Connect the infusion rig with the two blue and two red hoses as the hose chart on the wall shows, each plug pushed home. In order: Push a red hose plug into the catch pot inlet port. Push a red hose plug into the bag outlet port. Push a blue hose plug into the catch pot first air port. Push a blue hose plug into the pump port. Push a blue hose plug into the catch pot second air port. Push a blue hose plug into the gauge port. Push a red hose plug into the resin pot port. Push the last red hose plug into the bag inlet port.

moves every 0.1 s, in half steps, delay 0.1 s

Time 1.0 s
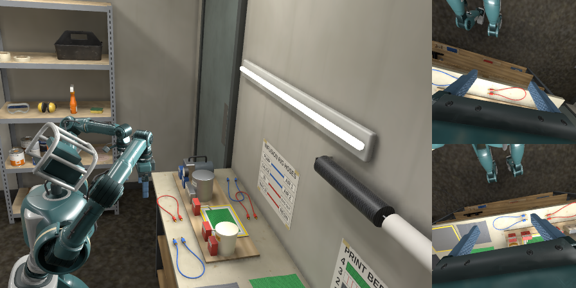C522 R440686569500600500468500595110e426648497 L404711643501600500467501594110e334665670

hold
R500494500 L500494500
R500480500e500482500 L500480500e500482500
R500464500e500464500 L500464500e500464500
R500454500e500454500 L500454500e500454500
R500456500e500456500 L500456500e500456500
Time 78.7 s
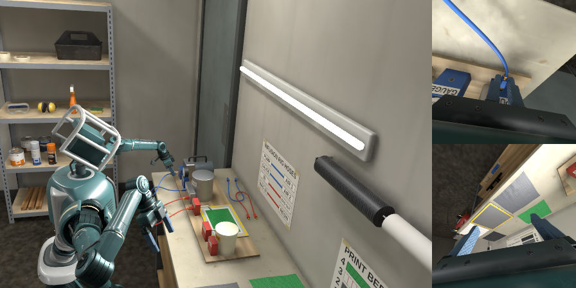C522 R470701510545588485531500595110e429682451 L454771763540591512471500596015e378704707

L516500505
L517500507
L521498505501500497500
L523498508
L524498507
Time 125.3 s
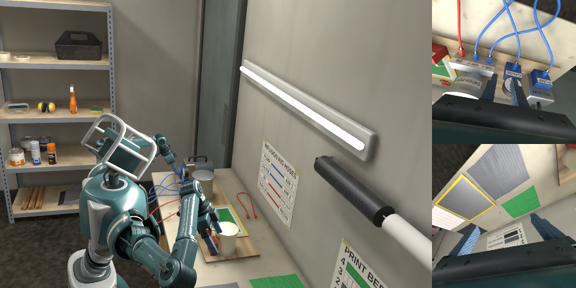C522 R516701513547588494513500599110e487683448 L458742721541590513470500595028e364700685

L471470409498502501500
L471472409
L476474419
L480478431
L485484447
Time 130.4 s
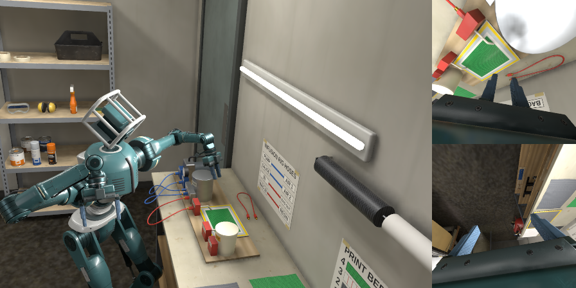C522 R410701531522588458589500546110e340683517 L519732689532591473564500576028e453705759

L547496486502528499500
L557496483501534497500
L563494482501538497500
L565494481501538497500
L563494482501538497500
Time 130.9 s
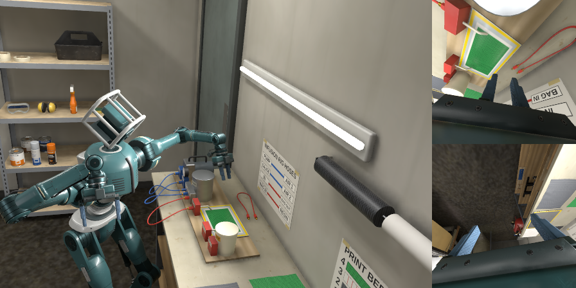C522 R410701531522588458589500546110e340683517 L533731685524591466583498555028e464698753

L563494482501538497500
L563496482501538497500
L564500483500538496500
L562512484500538496500e550476445
L558526484500536496500e547484445
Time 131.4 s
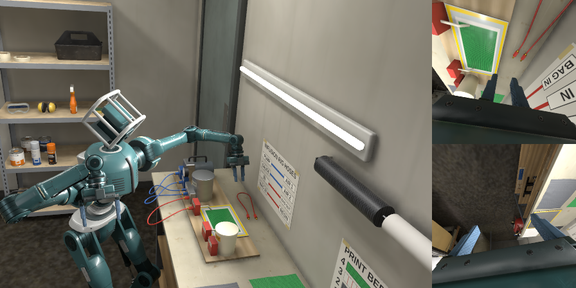C522 R410701531522588458589500546110e340683517 L550732680512591460597497523028e478692740

L559550486500526496500
L553580489501514497500
L540600494502506499500
L525606496502504499500
L515600499501502497500
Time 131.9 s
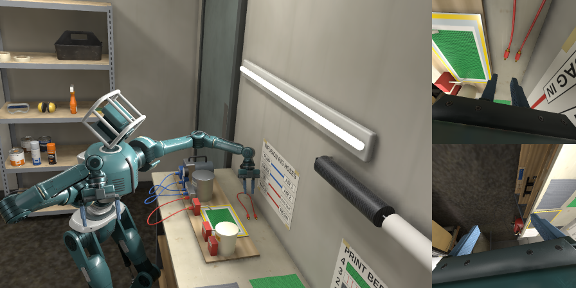C522 R410701531522588458589500546110e340683517 L562755676507591459600496508028e488697728

L513586500501502497500e512526480
L511568499
L506546499500502500500
L502524499
hold
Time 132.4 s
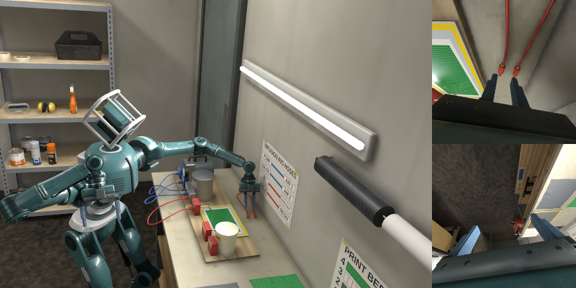C522 R410701531522588458589500546110e340683517 L564768676506591458600496506028e490702723

L500500500
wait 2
L497516495499500503500
L494532489501502506500
L493544483501502506500
L495544482500502504500
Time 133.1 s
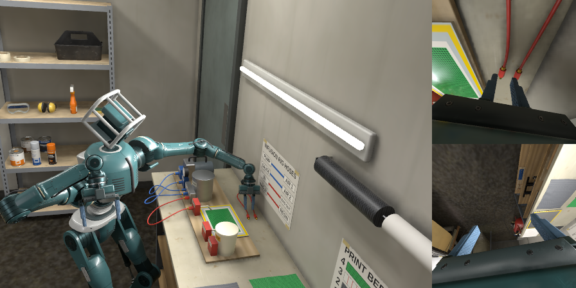C522 R410701531522588458589500546110e340683517 L563773674504591459600498505028e491705721

L499536485
L501526490
L501514493
hold
hold
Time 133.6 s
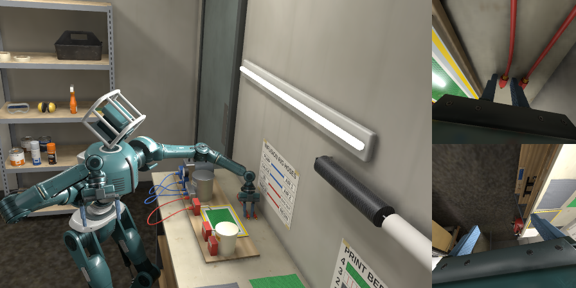C522 R410701531522588458589500546110e340683517 L562780671502591458600500505028e492708718

hold
L500500500500500500471
hold
hold
hold
hold
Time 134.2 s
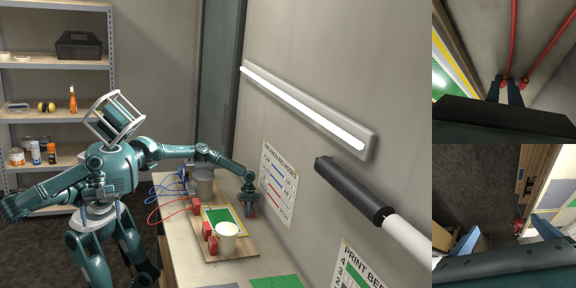C522 R410701531522588458589500546110e340683517 L562780671502591458600500505015e492708718

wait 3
L500490500
L500474500
L502450499497496499500
L503432496493490499500e489468526
L504426495488482500500e486466533
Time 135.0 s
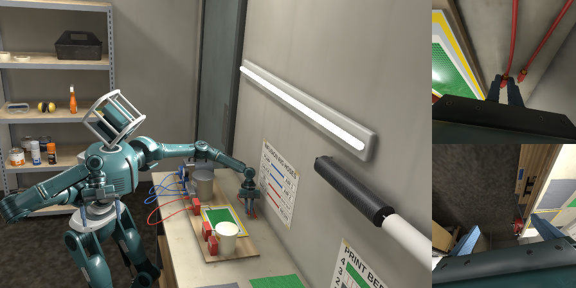C522 R410701531522588458589500546110e340683517 L563771671504590457600499508015e491704721

L505428493483474498500e480470538
L508430493480470497500
L506432494479468495500
L508430493480468493500
L509430495482468492500
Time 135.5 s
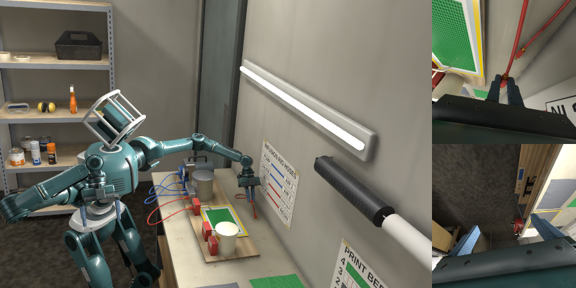C522 R410701531522588458589500546110e340683517 L564751669521581445594499535015e485698732

L509432495482468492500
L509432495482468492500
L510432497483468489500
L510432497483468489500
L510430497484468488500
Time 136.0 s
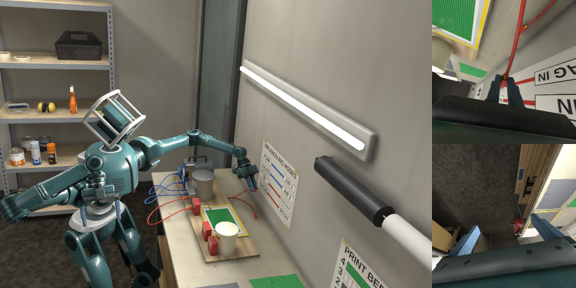C522 R410701531522588458589500546110e340683517 L567731668547567443578500563015e478696741

L511428499485466485500e482484517
L511430499485466485500
L509430500485468485500
L510430501487468484500
L510430501489466483500
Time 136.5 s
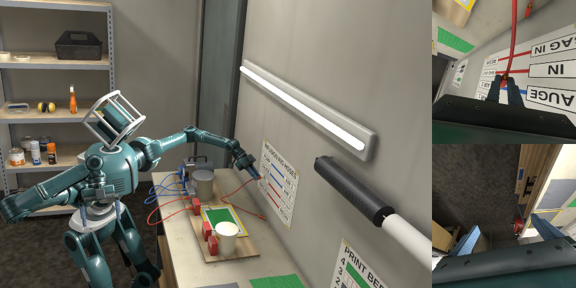C522 R410701531522588458589500546110e340683517 L569714668569554451558500581015e474693744

L510430501490466482500
L509430504492466481500
L509428504492466481500
L509428504492466481500
L506428503494466481500
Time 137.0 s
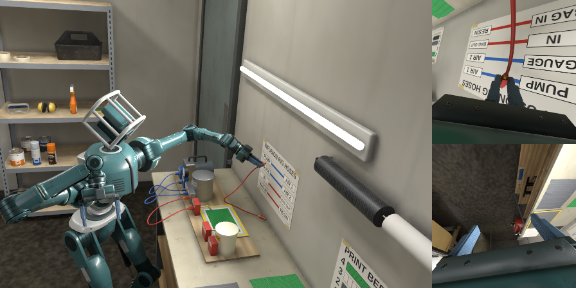C522 R410701531522588458589500546110e340683517 L571695669588538471531500595015e476690742

L506428503496468480500
L506428506496468480500e519470472
L506428506497466479500
L503428505500468479500
L503426505501468481500
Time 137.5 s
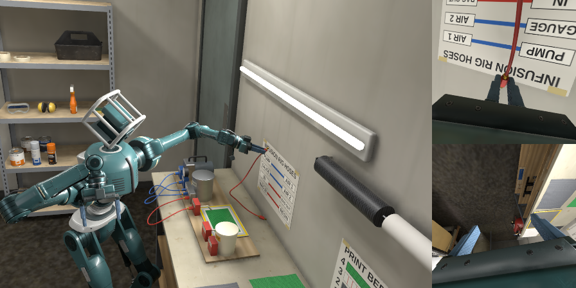C522 R410701531522588458589500546110e340683517 L573676670598520498502500600015e481683735

L502414504501476486500
L502402499501488493500e507458467
L502396499e501454472
L500400500e499456473
L500416500e498464476
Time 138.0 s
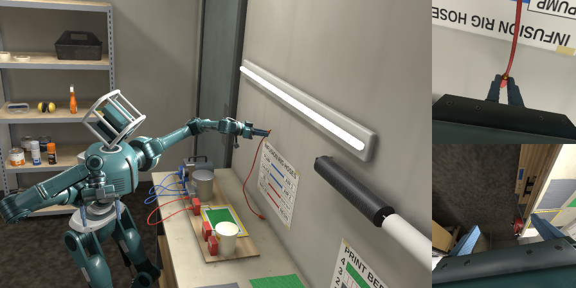C522 R410701531522588458589500546110e340683517 L573651670599513509491500600015e483673726

L500436500
L500454500
L500472500
L500482500
L500486500
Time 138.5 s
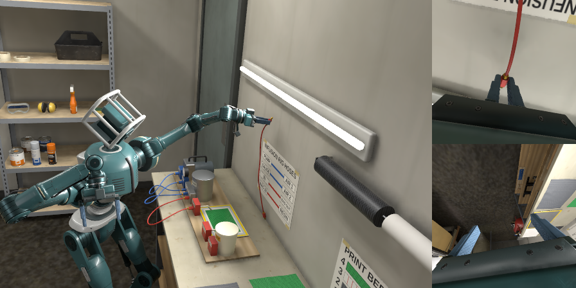C522 R410701531522588458589500546110e340683517 L573640670599513509491500600015e482668722

L499486498
L500486500
L500486500
L500486500
L500486500
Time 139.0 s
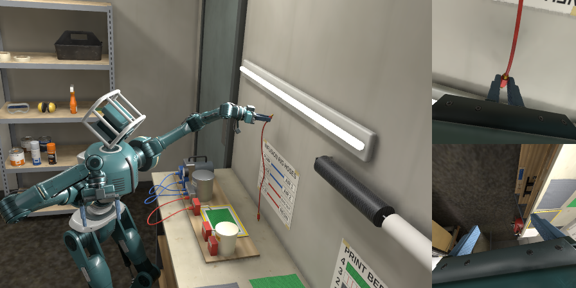C522 R410701531522588458589500546110e340683517 L573636670599513509491500600015e482667720

L500486500
L500490500
L498494501
hold
hold
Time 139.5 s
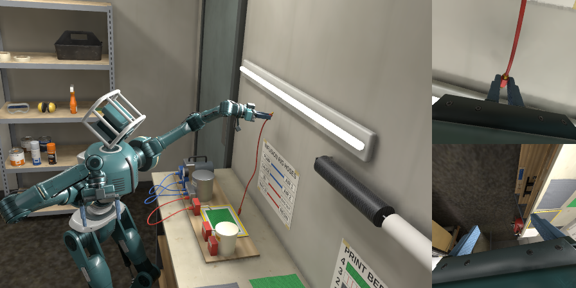C522 R410701531522588458589500546110e340683517 L573634670599513509491499600015e482666720

L500500500
hold
L502490499498504501500
L501478497498506501500
L498478496500508500500
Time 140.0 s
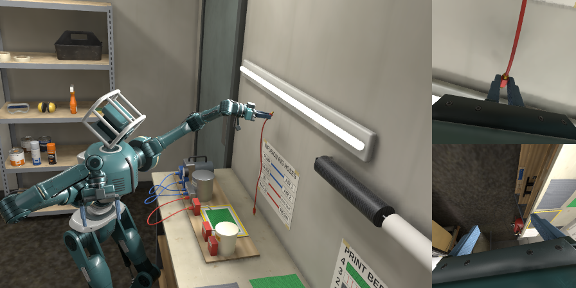C522 R410701531522588458589500546110e340683517 L573631670599513506494500600015e482665719

L496488497502508499500
L495496498500508500500
L491498496500508500500
L485492493500510500500
L479482491500510500500
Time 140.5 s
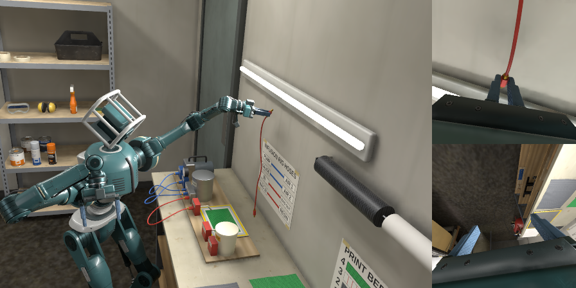C522 R410701531522588458589500546110e340683517 L571630669599513499501499600015e481666721

L472476490500508500500e488488507
L466474489500508500500
L460480485500510500500
L457492485498508501500
L458500486500508500500
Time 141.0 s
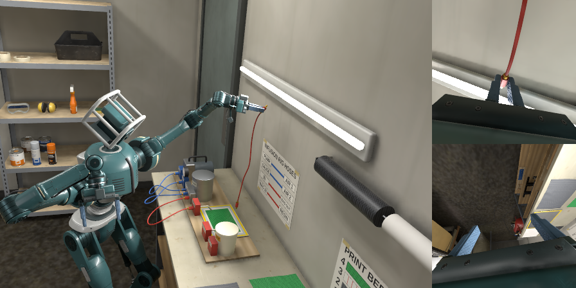C522 R410701531522588458589500546110e340683517 L560625665599513491509500600015e479664724

L458500486500508500500
L458498486500508500500
L457498485500508500500
L456500486500508500500
L453500485500510500500
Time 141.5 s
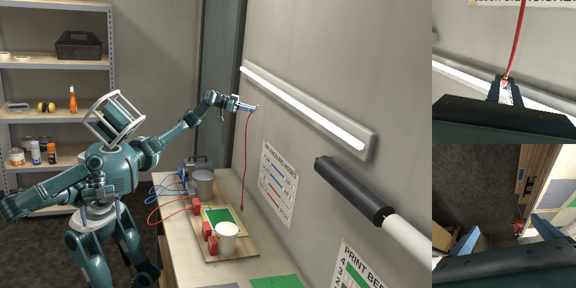C522 R410701531522588458589500546110e340683517 L550625662598513484516500599015e477665728

L456500486500510500500e489498513
L460500485500508500500e489496513
L463500486501508502500
L469500489499508503500
L475500491498508501500
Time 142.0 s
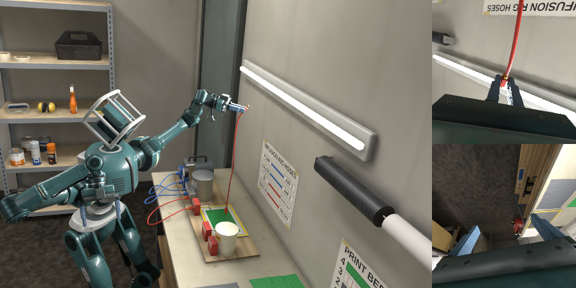C522 R410701531522588458589500546110e340683517 L539625659596513477524500597015e475665731

L477500492500508500500
L483500493500510500500
L490500494500508500500
L488512491500506500500
L482528485
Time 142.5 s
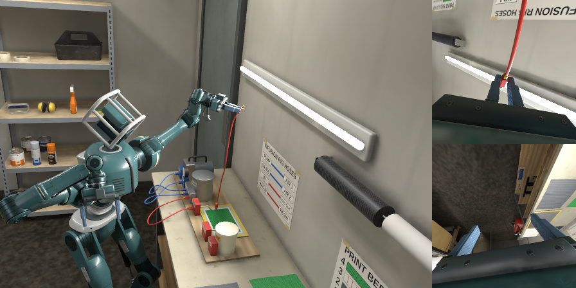C522 R410701531522588458589500546110e340683517 L535626657594513470530500595015e474666732

L468546474
L452558462502498504500
L442560452504496507500
L437556448503496510500e503474476
L441560446502496512500e503470469
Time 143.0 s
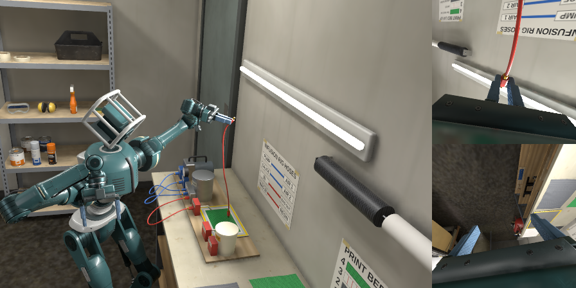C522 R410701531522588458589500546110e340683517 L521642646594518472529500596015e475665730

L449566448504496511500e507472462
L457574446504496511500e513478457
L461578446504494511500e515478453
L467580448502494512500e517482447
L469580448502496512500e519486444
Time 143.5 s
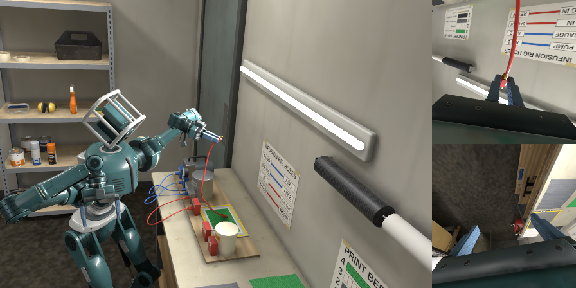C522 R410701531522588458589500546110e340683517 L510662632593529477524500597015e478659719

L469582448504496511500e520488437
L472582449504496511500e518490433
L477582449502496512500e518496429
L478582448501494511500e521500425
L480584447503494514500e513498420
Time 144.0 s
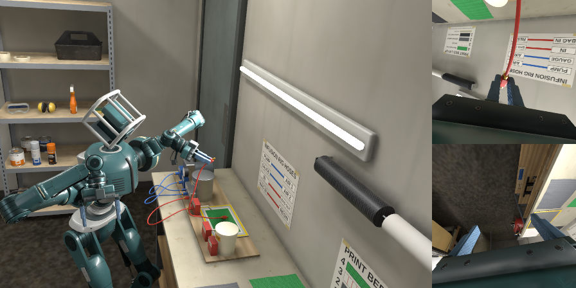C522 R410701531522588458589500546110e340683517 L503684619590539482520500598015e483657700

L483584448503492519500e501490422
L486584449504488523500e502498421
L487582450504484528500e509516420
L490582453502484533500e514530426
L492582452500482534500e513536432
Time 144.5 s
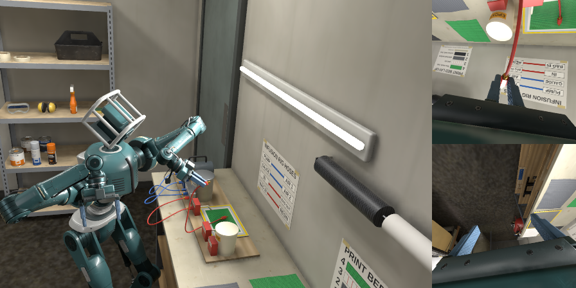C522 R410701531522588458589500546110e340683517 L500704607581558493508500600015e485659679

L494582451500482534500
L494582451500482534500
L495580450498484533500
L496580452497484531500
L497580454497482531500e505550454
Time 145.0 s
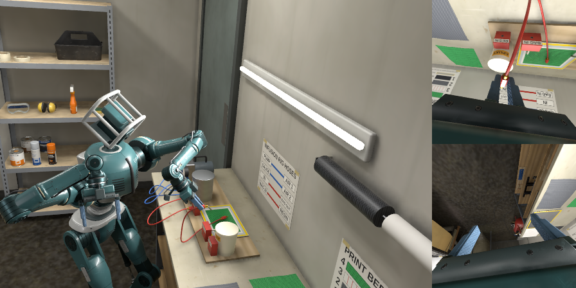C522 R410701531522588458589500546110e340683517 L498726594560580505491500600015e488673663

L497584456495482532500e504554457
L499588462496484525500e503558464
L505592468495488516500e501556468
L510594476497490506500
L513596486498492501500
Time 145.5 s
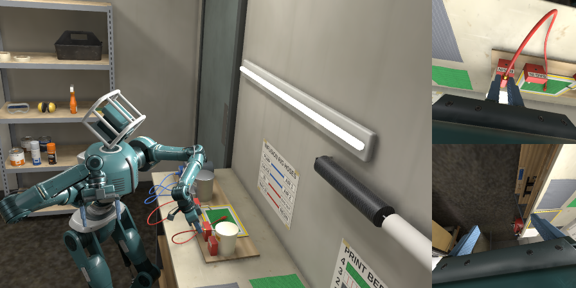C522 R410701531522588458589500546110e340683517 L498749585542590510478500597015e488687653

L515592494500492500500
L514584501500492500500
L511568503
L509552504499496498500
L505528502
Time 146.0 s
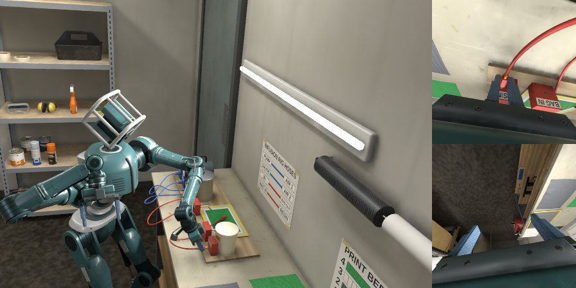C522 R410701531522588458589500546110e340683517 L502769584541590512472500596015e488699650

hold
L500502500
hold
hold
hold
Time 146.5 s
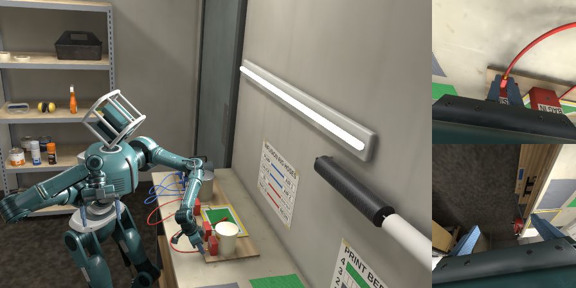C522 R410701531522588458589500546110e340683517 L502771584541590512471500596015e488700650

hold
hold
hold
hold
hold
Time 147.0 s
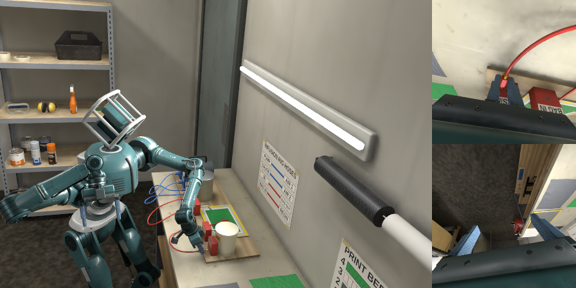C522 R410701531522588458589500546110e340683517 L502771584541590512471500596015e488700650

hold
hold
L491500500
L483500498501500502500
L480498497499500503500
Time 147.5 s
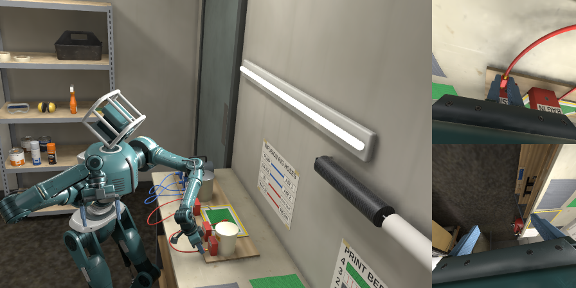C522 R410701531522588458589500546110e340683517 L500771584541590512472500596015e488700650

L483500498
L491500500
L496500500
hold
hold
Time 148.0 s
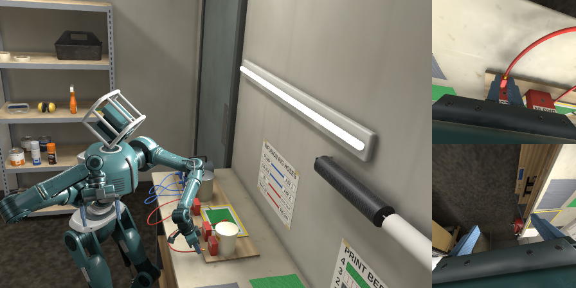C522 R410701531522588458589500546110e340683517 L498771584540591512471500596015e488700650

hold
L511498517
L521498530500498500500
L522498527
L516500512
L516500505
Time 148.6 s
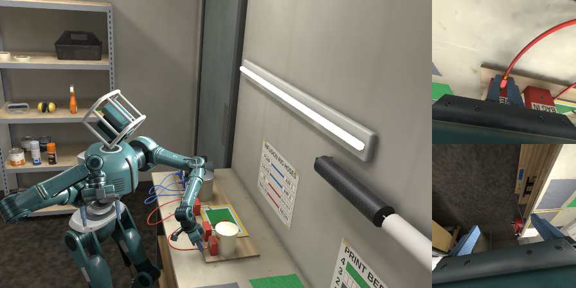C522 R410701531522588458589500546110e340683517 L501770589540591512471500596015e490700654

L516500505
L517500507
L517500507
L521500509
L525500509
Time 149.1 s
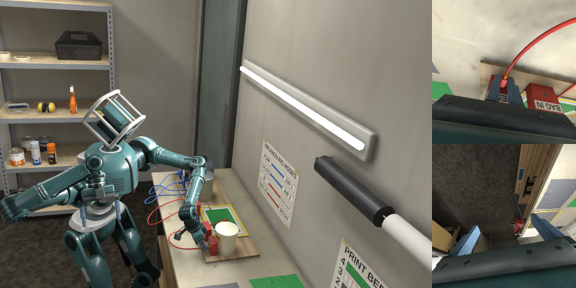C522 R410701531522588458589500546110e340683517 L505770589539591512471500596015e491700656

L526500511
L531500511
L531502511
hold
hold
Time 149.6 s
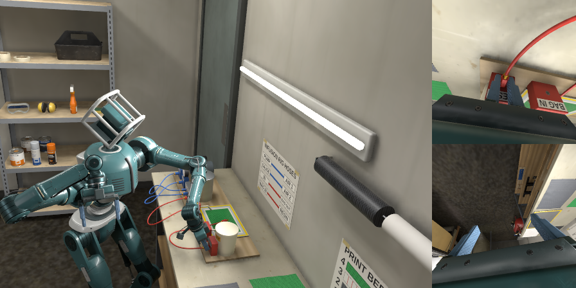C522 R410701531522588458589500546110e340683517 L506770590538592511472500596015e491700657

L515500506
L509500504
L501500502
L496500500
L496500500
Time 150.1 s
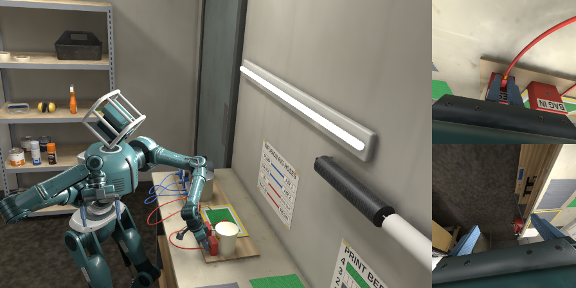C522 R410701531522588458589500546110e340683517 L506770590540591512471500596015e491700656

L496500500
hold
hold
L498500501501500502513
L501500502
hold
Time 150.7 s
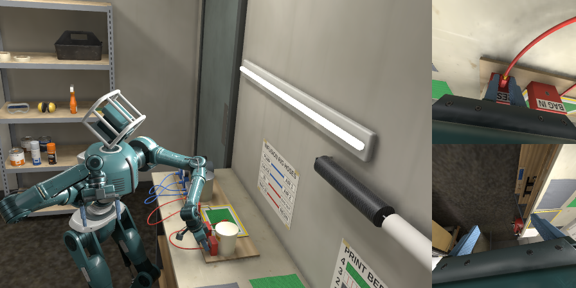C522 R410701531522588458589500546110e340683517 L506770590540591512471500596028e491701656

L500496500
L494476497
L486450496500498500500e498466501
L482422501500494500500
L484400509500488500500
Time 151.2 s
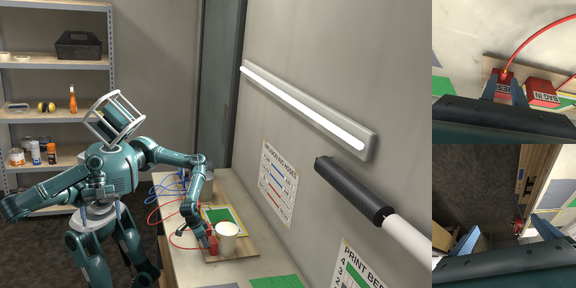C522 R410701531522588458589500546110e340683517 L504761590540591513469500595028e491695657

L495392523500478500500
L502392538500470500500
L509414563500466500500e506452540
L513436586502466499500e509448561
L518464604502466499500e511456578
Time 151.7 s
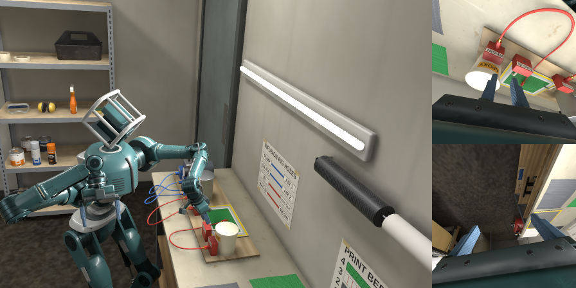C522 R410701531522588458589500546110e340683517 L506735606535591524443500582028e492681666

L520484612501464502500e511470587
L521504614501466502500e506474590
L521516614501466502500e503486589
L517536607502472499500e506510586
L516556596502480499500e506526579
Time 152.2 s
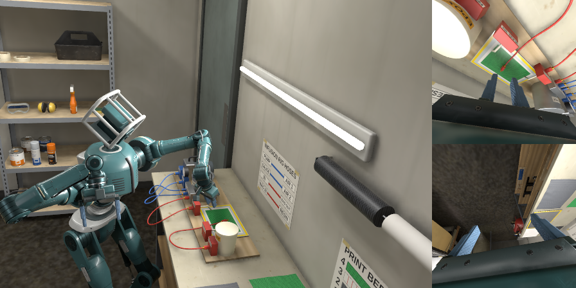C522 R410701531522588458589500546110e340683517 L512740635527591533423500563028e494677690

L513572573501488502500e506532556
L507574551501492502500e505532538
L503562530
L502546517502498499500
L501526506
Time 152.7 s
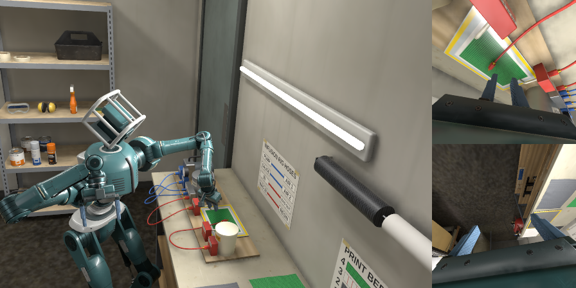C522 R410701531522588458589500546110e340683517 L513755645525590535419499559028e496685699

L501508502
L500500500
hold
hold
L513512502500510500500
L527524503501522502500
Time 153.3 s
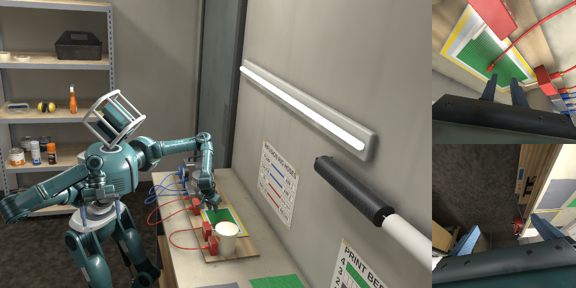C522 R410701531522588458589500546110e340683517 L514756645526590534421500561028e496685699

L536536508502532504500
L540538506502536504500
L538538507502536504500
L538538507502534504500
L533540510501522502500e500512509
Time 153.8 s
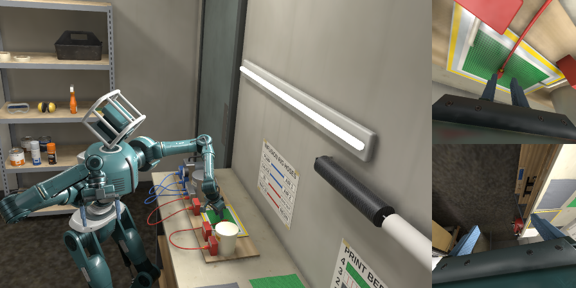C522 R410701531522588458589500546110e340683517 L524766646532591527443496582028e496690702

L526542511500512500500e501510502
L518534508e502512499
L510526506
L505514504
hold
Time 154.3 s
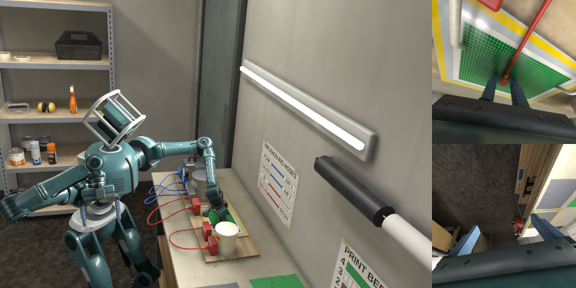C522 R410701531522588458589500546110e340683517 L528774648533591525447496585028e497693703

hold
hold
L500500500500500500471
hold
hold
hold
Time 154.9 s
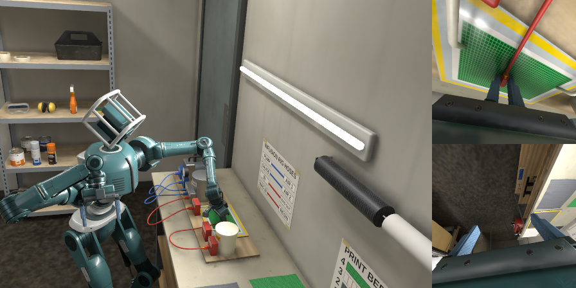C522 R410701531522588458589500546110e340683517 L528774648533591525447496585016e497693703

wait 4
L500490500
L499474498
L485460493500502500500
L458454482500504500500
L434456470500508500500
